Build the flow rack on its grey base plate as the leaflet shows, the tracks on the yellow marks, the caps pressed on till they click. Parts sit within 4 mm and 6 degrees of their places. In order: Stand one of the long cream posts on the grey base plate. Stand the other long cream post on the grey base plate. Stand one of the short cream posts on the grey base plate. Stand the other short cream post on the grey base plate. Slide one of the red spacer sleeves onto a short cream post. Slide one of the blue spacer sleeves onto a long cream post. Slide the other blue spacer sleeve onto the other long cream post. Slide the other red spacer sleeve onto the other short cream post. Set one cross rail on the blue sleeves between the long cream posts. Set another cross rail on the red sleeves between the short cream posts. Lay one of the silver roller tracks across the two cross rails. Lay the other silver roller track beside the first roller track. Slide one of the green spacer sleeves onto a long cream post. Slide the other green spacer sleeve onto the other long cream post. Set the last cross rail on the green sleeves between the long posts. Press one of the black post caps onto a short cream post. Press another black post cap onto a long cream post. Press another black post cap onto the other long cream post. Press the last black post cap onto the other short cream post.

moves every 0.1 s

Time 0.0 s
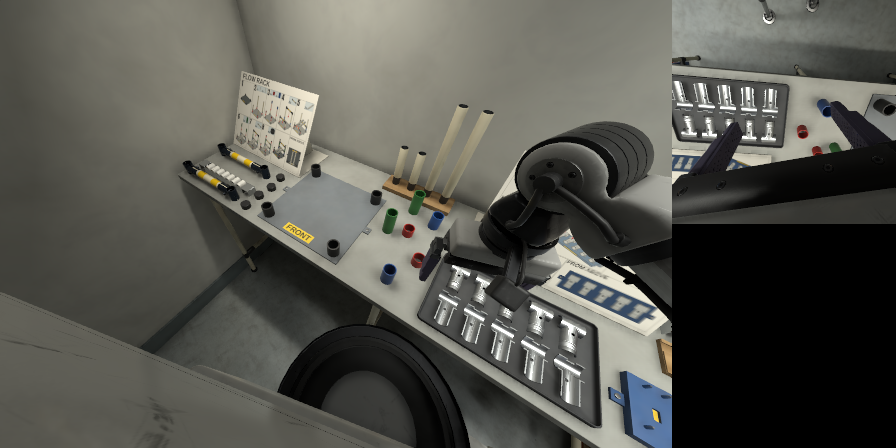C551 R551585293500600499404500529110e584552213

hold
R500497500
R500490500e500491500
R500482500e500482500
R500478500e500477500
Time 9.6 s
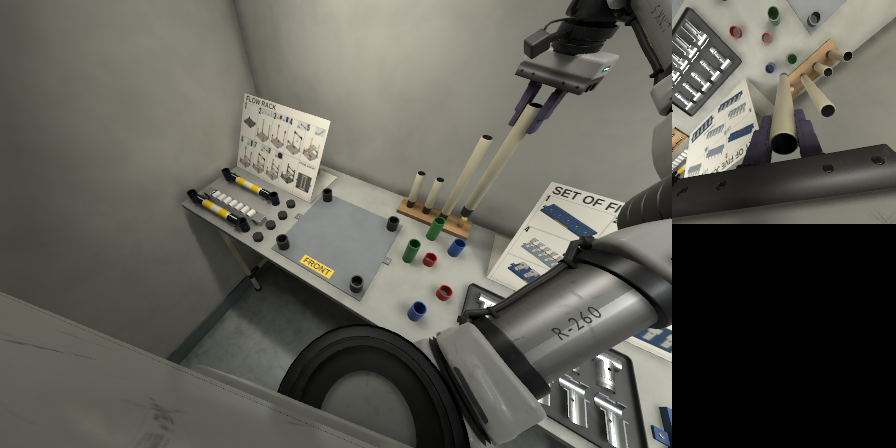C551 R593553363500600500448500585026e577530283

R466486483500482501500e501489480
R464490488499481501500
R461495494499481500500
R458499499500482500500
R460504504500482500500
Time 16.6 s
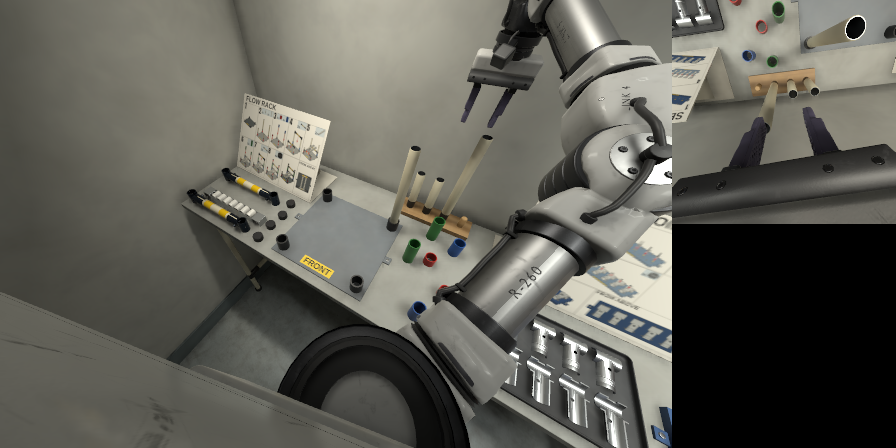C551 R582560382499600499410499544046e571535299

R539510507500509499500
R528509505500507498500
R515505503500504499500
hold
hold
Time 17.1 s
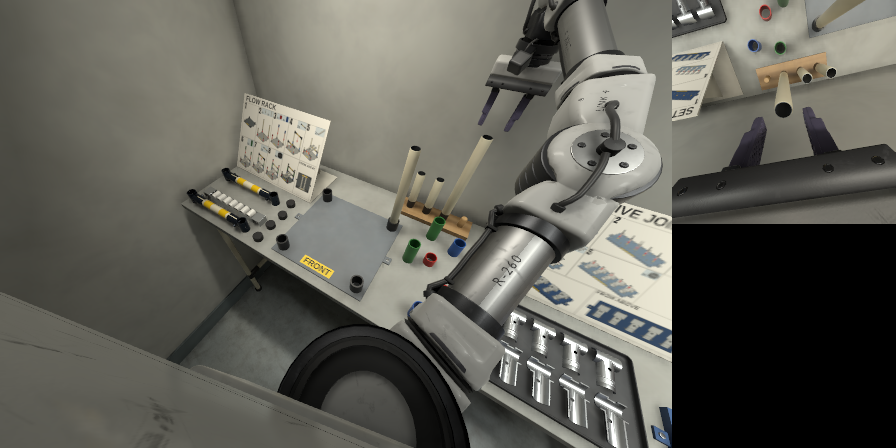C551 R594563384499600499415500553046e568537305

hold
R501513500
R501526501
R501532500
R501529500
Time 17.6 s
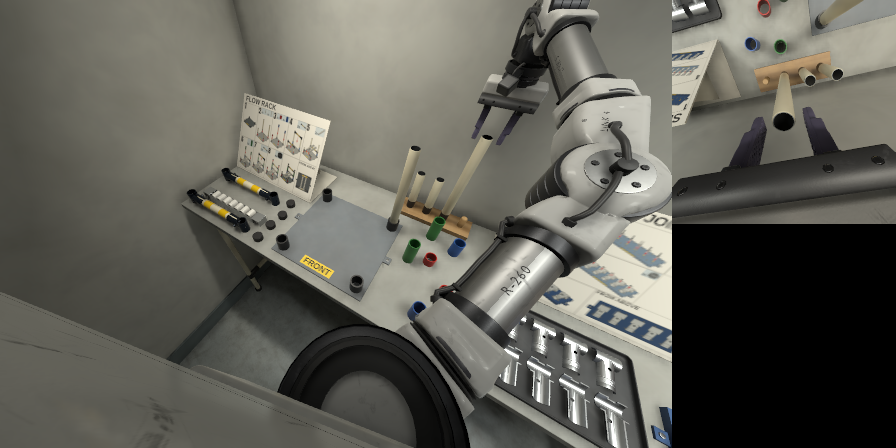C551 R594572384500600499415500553046e572541302

R500526500
R500523500
R500514500
hold
hold
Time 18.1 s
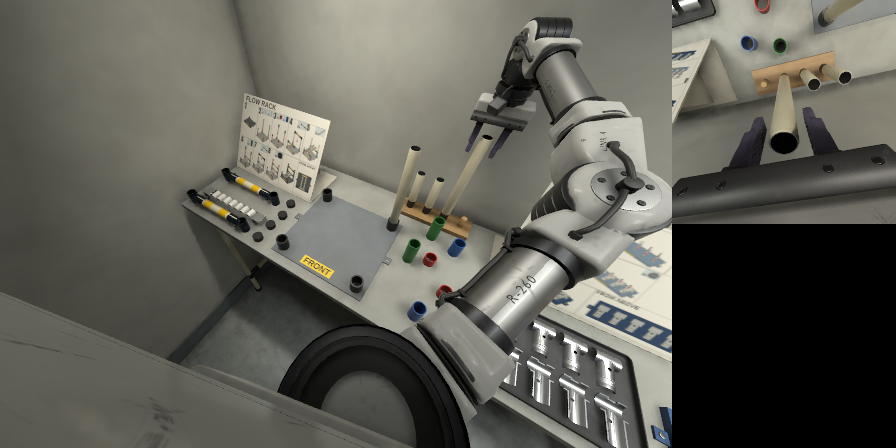C551 R595581384500600499415500553046e576545299

R500499500500500500469
hold
hold
hold
hold
hold
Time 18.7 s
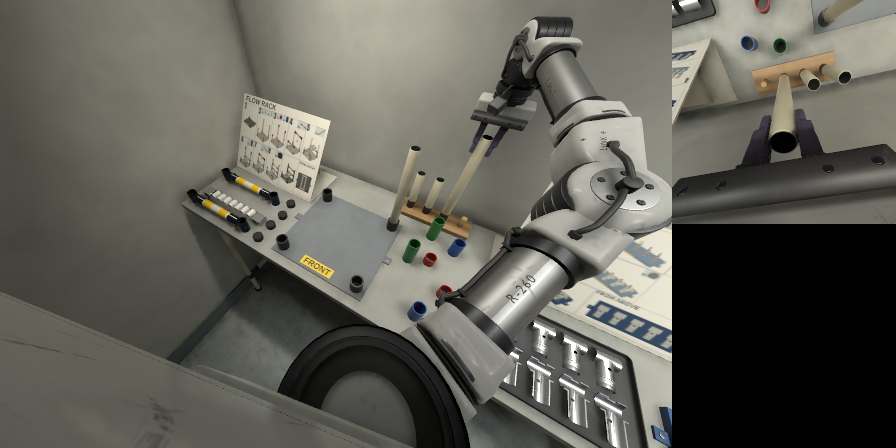C551 R595581384500600499415500553027e576545300

hold
hold
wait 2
R500485500
R499469500
R496459498
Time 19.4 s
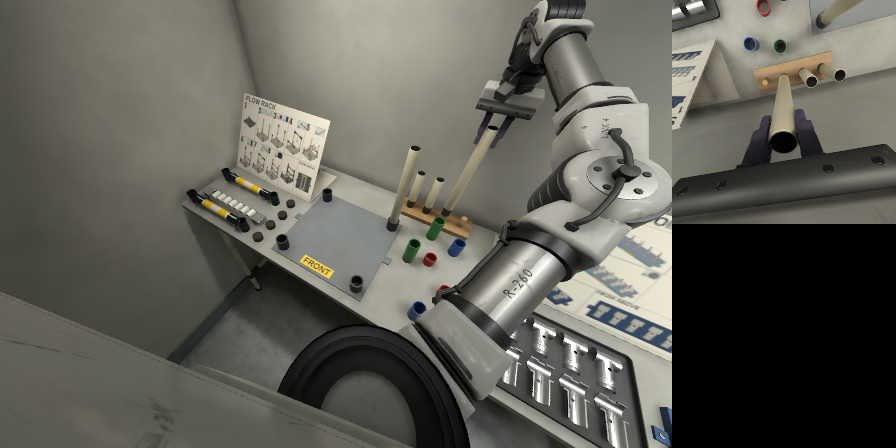C551 R594573384500600499415500553027e574543301

R492460495
R481467488
R469476481
R461481475
R456483472
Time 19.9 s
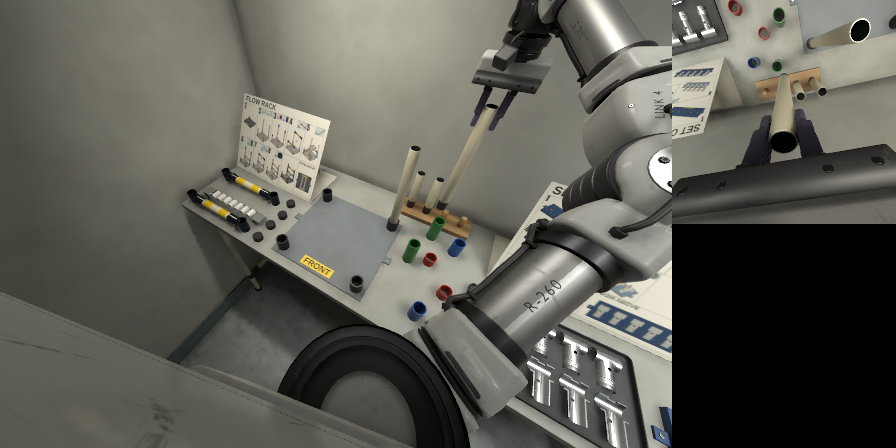C551 R580558376500600499415501553027e574534294

R454484472e506483471
R453484473500501501500e503484476
R450485477500503501500
R448487482500505500500
R446491490499506500500
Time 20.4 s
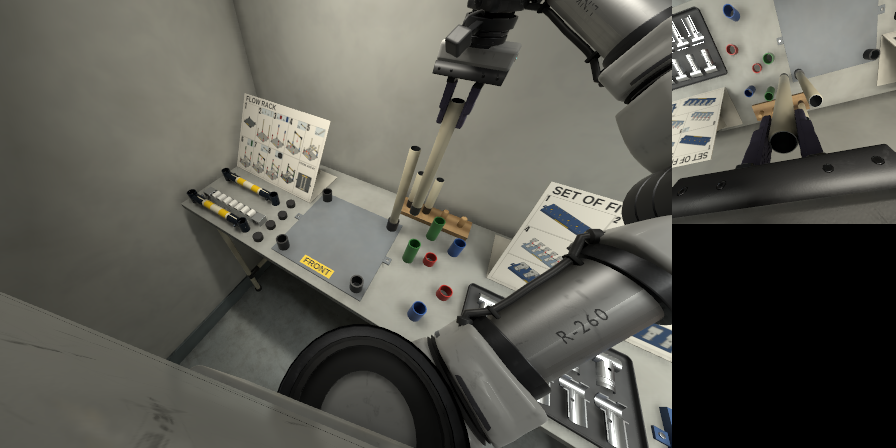C551 R554551364501600500418501557027e575526283

R445493497500508500500e490493511
R444496504500510500500e488498520
R445498509500512501500e484497525
R446500515500514501500e481502533
R449502520500516500500e477502535
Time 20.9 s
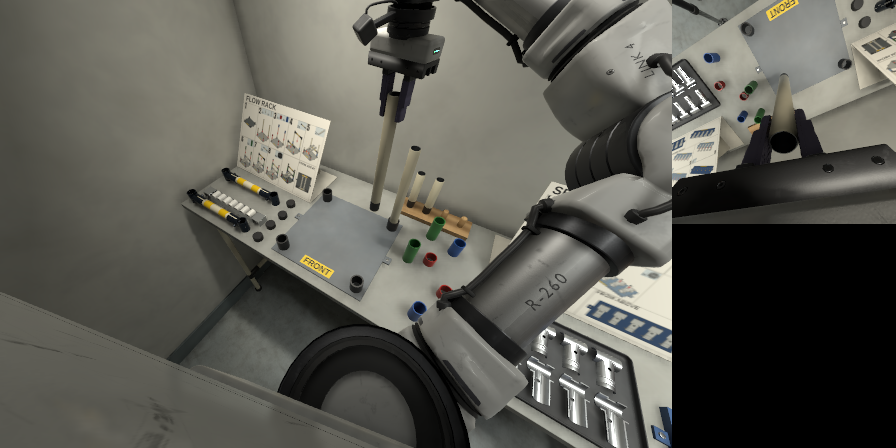C551 R528549367500600499430501571027e568524294

R453506525500518500500e474500534
R459508529501519500500e474506535
R467509531501519500500e474509534
R474512532500519500500
R479513534500519500500
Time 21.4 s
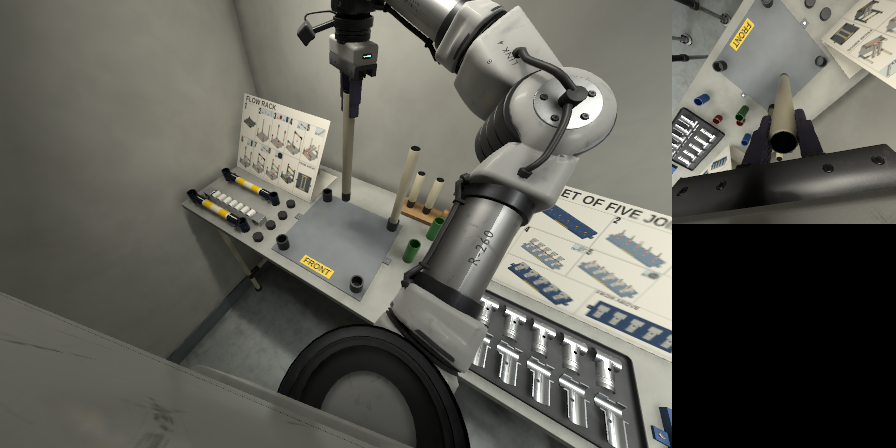C551 R508554382501600498458502591027e553527312

R481513534501519500500
R483513534501520500500
R484513535501520500500
R483514535501519500500
R483514534501519500500
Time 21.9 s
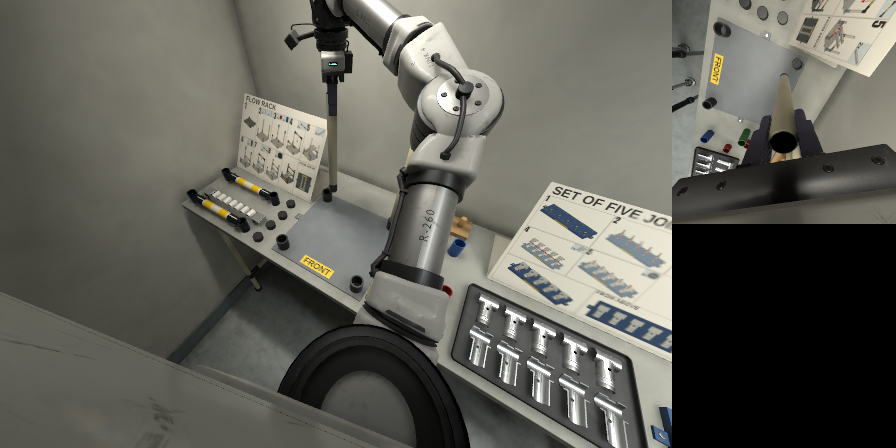C551 R497562402500600499496501600027e536531325

R485513531501518500500
R488513527501515499500
R492517519500510499500
R496520511500505500500
R500514505
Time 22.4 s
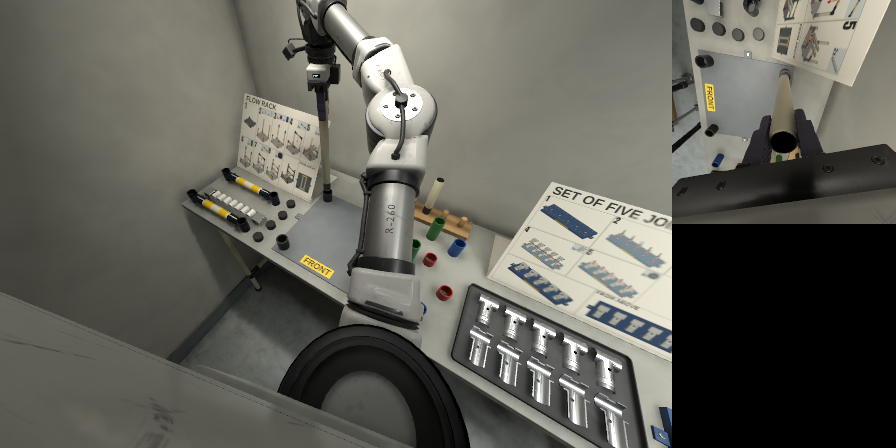C551 R491570412501600499516501599027e523537332

R502504501
hold
hold
R500500500
R500502500500501500500
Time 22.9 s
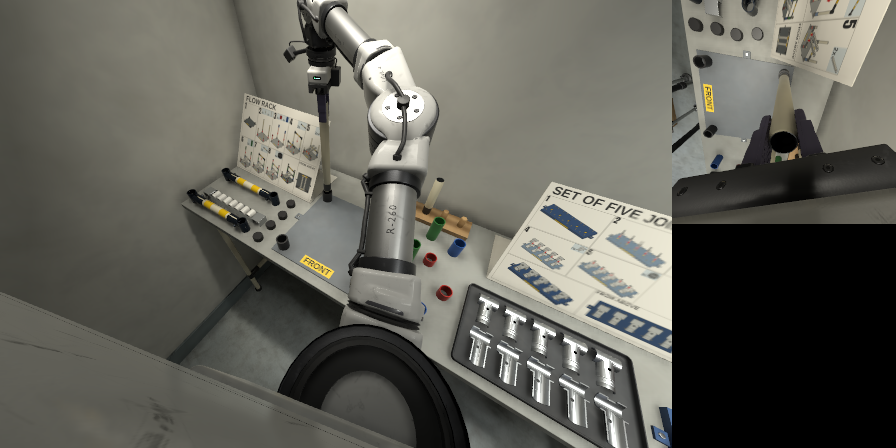C551 R492571413500600499516501599027e523538333

R501503499
R501504499
R500505499
R500505499
R500505500
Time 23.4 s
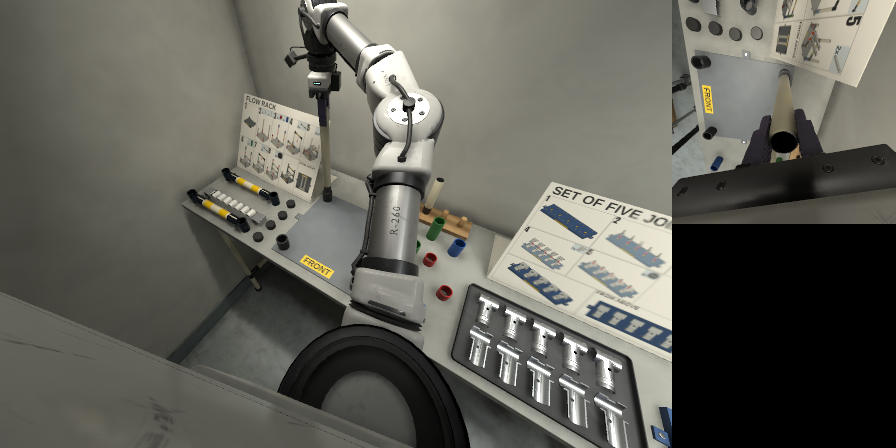C551 R492574412500600499517501599027e525538332

R500504500
R500504500
R501504499500500500500
R500505499
R500505500
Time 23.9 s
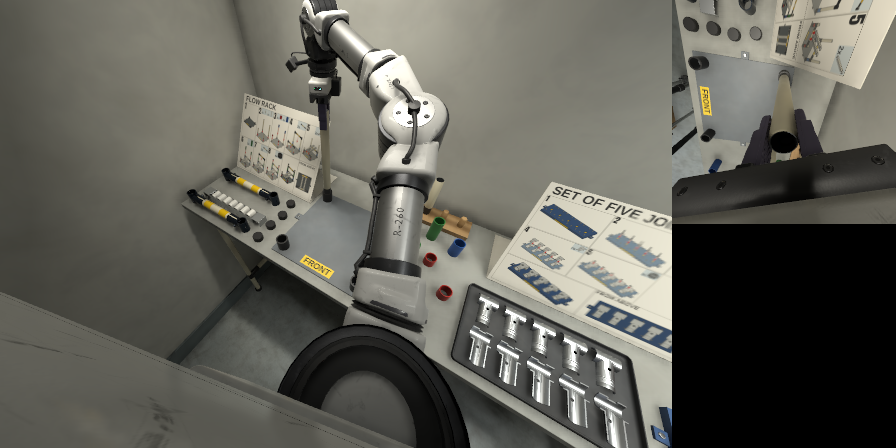C551 R492577412500600499517500599027e527539332

R500505500
R500504500
R500504500
R500505500
R501505500
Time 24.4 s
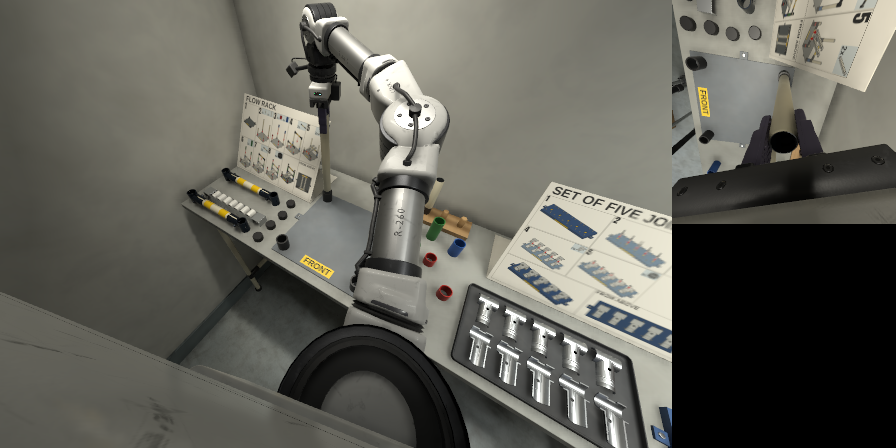C551 R492580413500600499517501599027e528541333

R501505500
R500505499
R500505499
R500504500
R500504500
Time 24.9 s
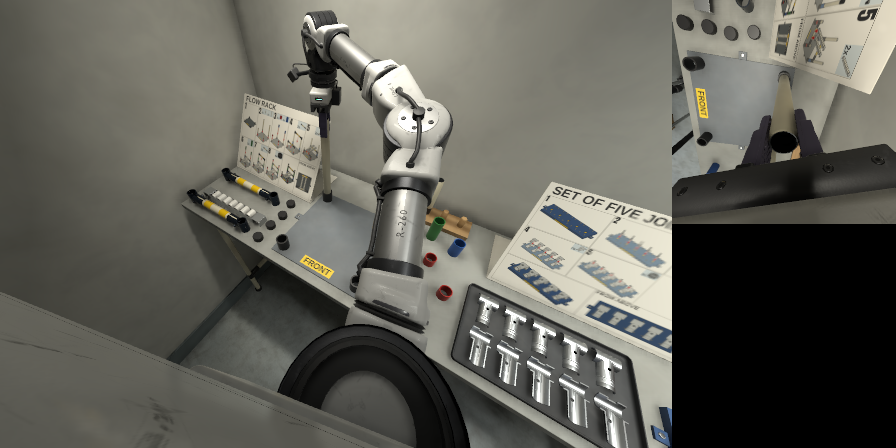C551 R492583413500600499517501599027e529542333

R500504500
R500505500
R500504500
R500503500
hold
R500500500
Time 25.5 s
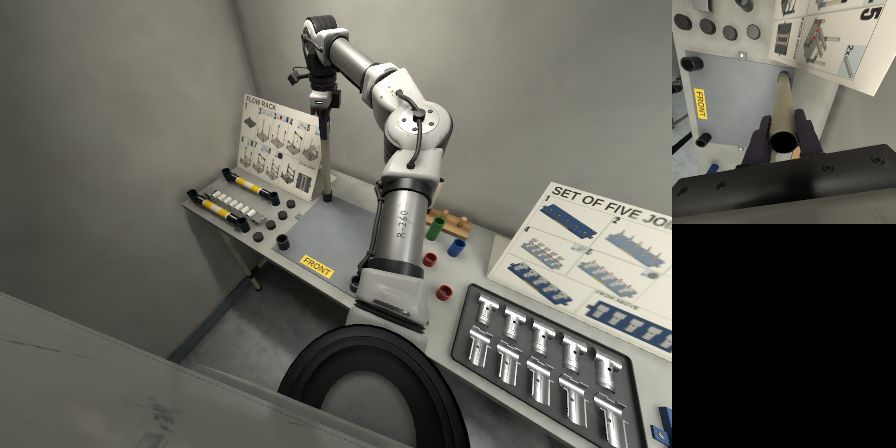C551 R492584413500600500517500599027e530543333

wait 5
R500500500500500500519
hold
hold
hold
hold
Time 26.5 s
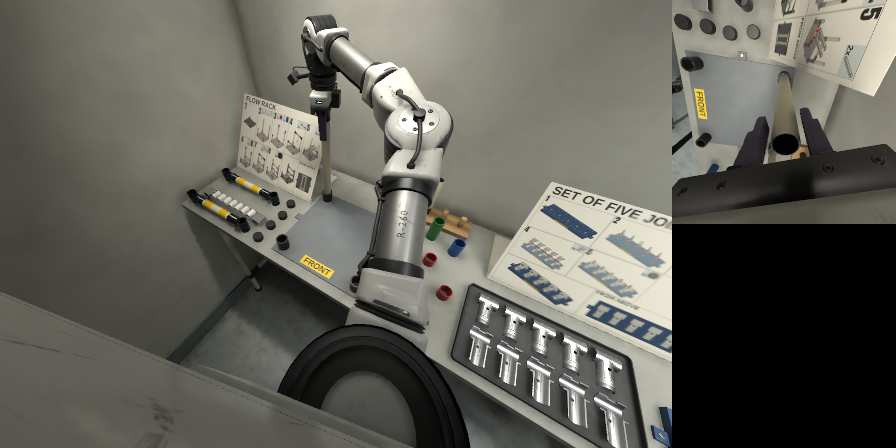C551 R492584413500600499517500599046e530542333

hold
hold
hold
hold
hold
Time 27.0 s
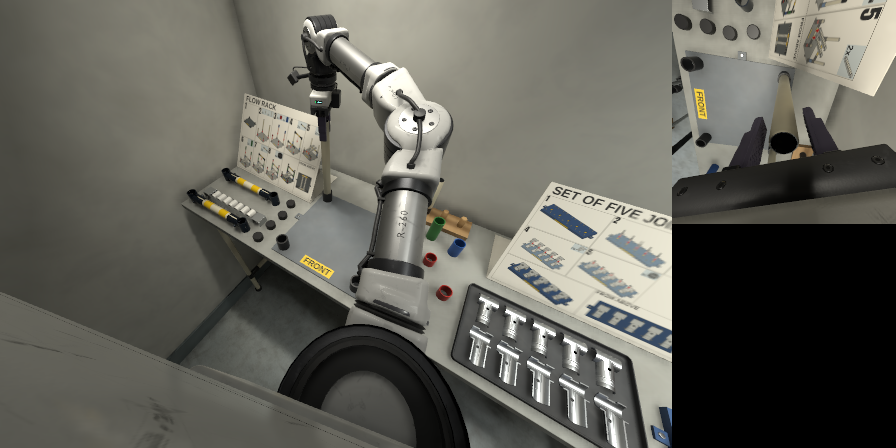C551 R492584413500600499517500599046e530542333

hold
hold
hold
R500485500
R501470500
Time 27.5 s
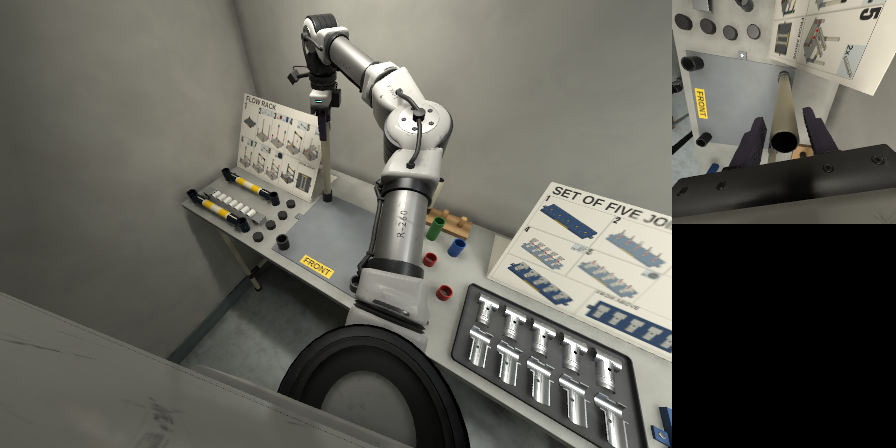C551 R492582413500600499517501598046e529542333

R502464499
R506469499500501500500
R516484498500502500500
R528501496500504500500
R540514494500506500500
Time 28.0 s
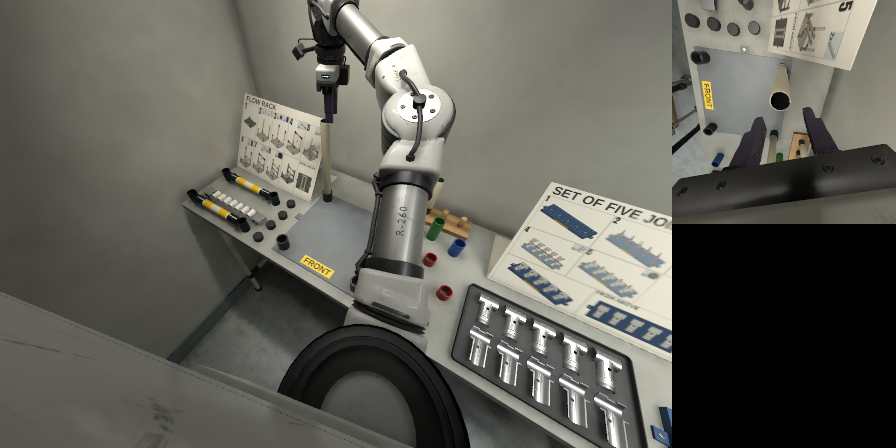C551 R499571412500600500520500598046e530537331

R547520492500507500500
R549523492500507500500
R550524492499507500500
R550524493499507500500
R550523493500507500500
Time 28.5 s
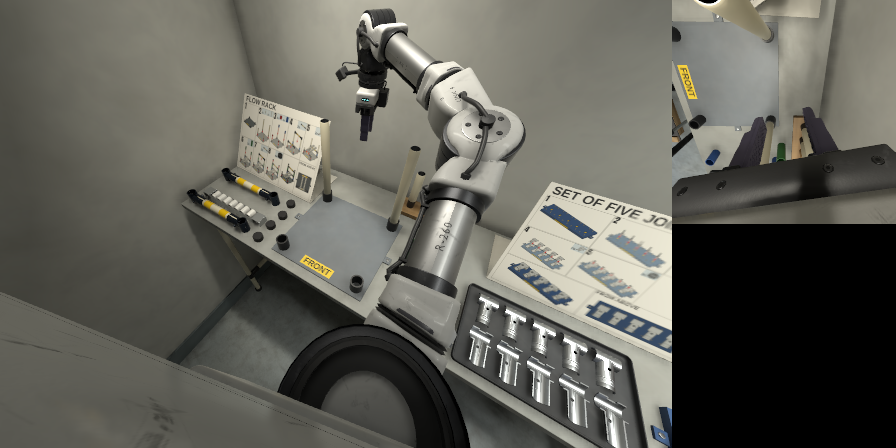C551 R524582407500600499533501594046e550541323

R549523492500507500500
R550523492500507500500
R549523492500507500500
R549523492500507500500
R549523493500507500500
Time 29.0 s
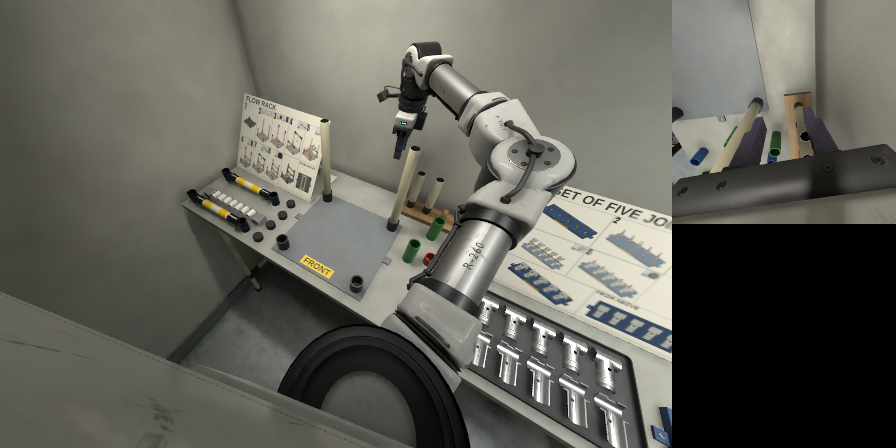C551 R551595403500600499545501589046e564547315

R548522493500507500500
R539518494500506500500
R529514495500504500500
R516507497
hold
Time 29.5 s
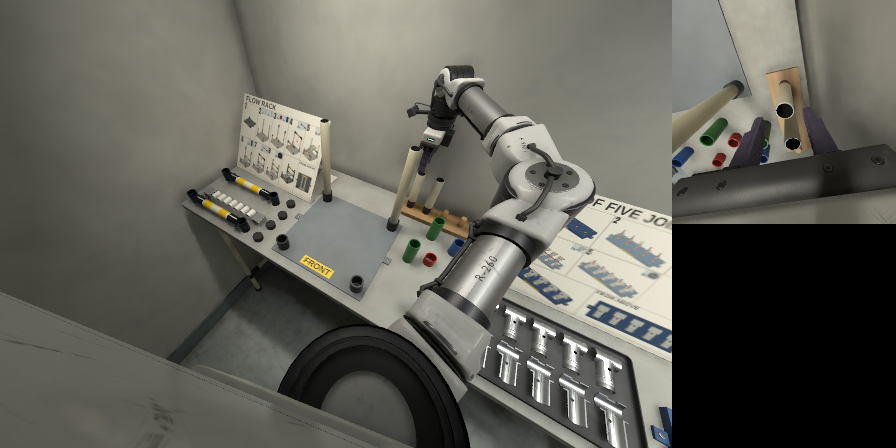C551 R569603400499600499553501585046e570552310

hold
hold
hold
R499513501500501499500
R499525501
R500531500
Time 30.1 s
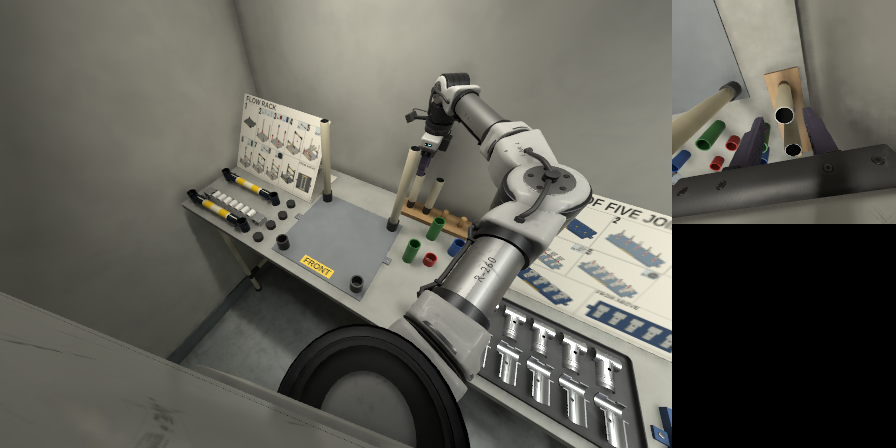C551 R569608400500600499553500585046e570554311

R500529500
R500526500
R500522500
R500513500
R500504500
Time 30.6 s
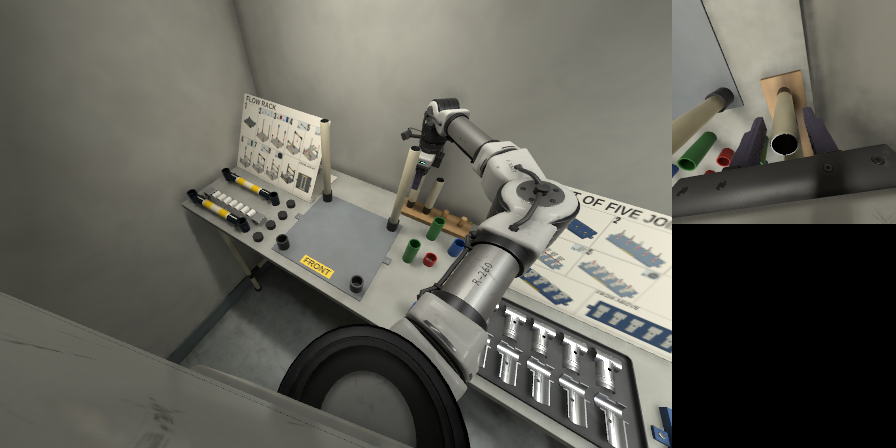C551 R569621400500600499553501585046e572560311

hold
R500500500500500500470
hold
hold
hold
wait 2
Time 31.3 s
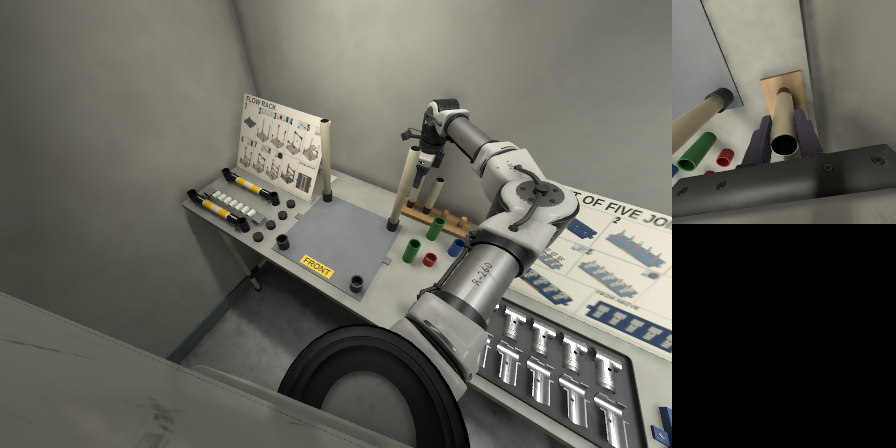C551 R569621400500600499553500585027e572560311

hold
hold
R500484500
R500468500
R497458500500499500500
R491459500500497500500
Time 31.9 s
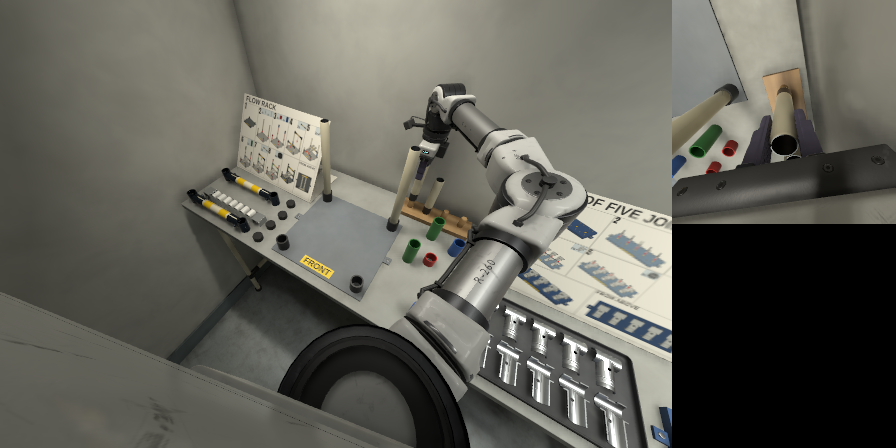C551 R568610400500600499553500585027e571554311

R476465502500494500500
R462472503500490500500
R453476504500487500500
R450477504500486500500
R447479502500486500500
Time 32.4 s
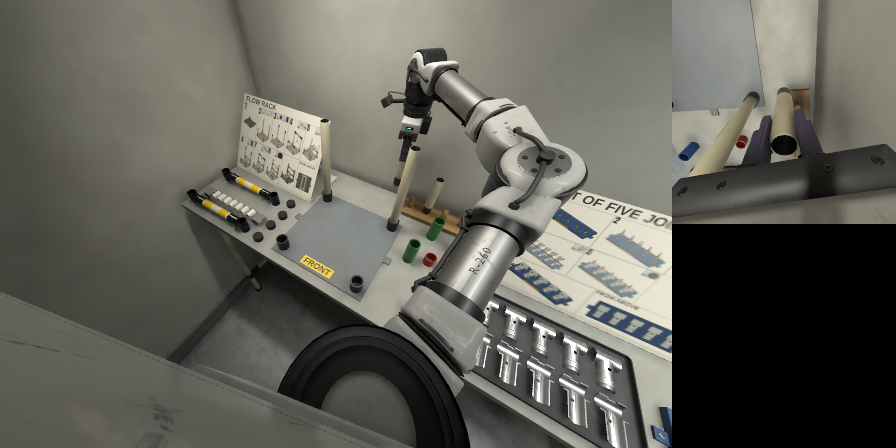C551 R552596402500600500538500592027e564547314

R447481499500486500500
R447484496500486500500
R446487493500485501500e486489507
R445491489499485501500
R446494486499486500500
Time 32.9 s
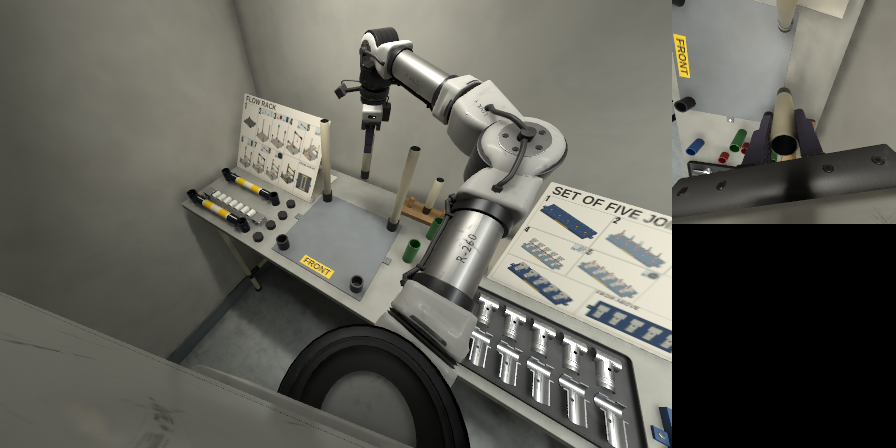C551 R520587399500600500510500600027e557541318

R447496483500486500500
R448499480500486500500
R449503477500486501500
R450506475500485501500
R452509472500485500500
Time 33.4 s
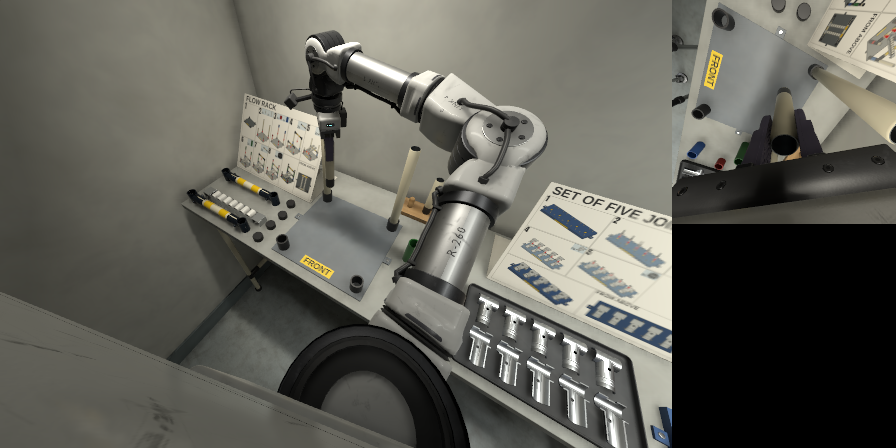C551 R492587388500600500483500599027e552539321

R454512470500485500500
R457516468499486501500
R461520466499486501500
R463522465500486500500
R465523464500486500500
